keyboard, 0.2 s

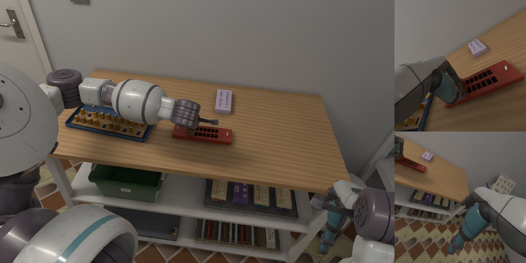R 355 594 328, 0 100 0, 43 0 90, 119, tips 21 -13 152, 30 130 154, 6 130 155. L 27 775 828, 2 99 15, -1 15 -99, 1, tips 22 -44 152, 24 -74 154, 9 -56 78. Base. Camera 831, 4 69 72, 100 -6 0

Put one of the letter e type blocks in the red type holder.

L> f3 x1
